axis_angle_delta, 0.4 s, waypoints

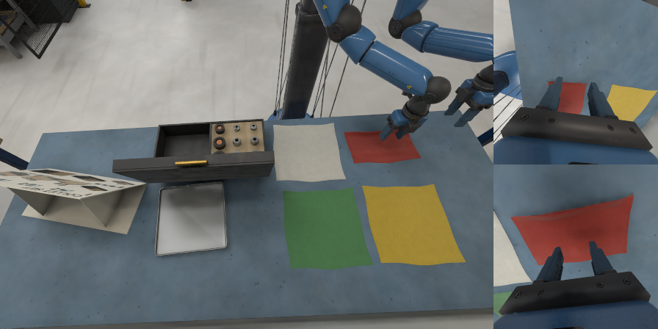R 459 185 77, 0 0 -100, 1 100 0, 51. L 451 378 142, 17 0 -99, 98 -4 17, 50. Base. Camera 896 -363 788, -46 0 -89, 8 100 -4

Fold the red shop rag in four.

right position: 0.0 0.0 -4.1
left position: 0.0 -0.1 -3.5
base: 0.0 0.0 0.0
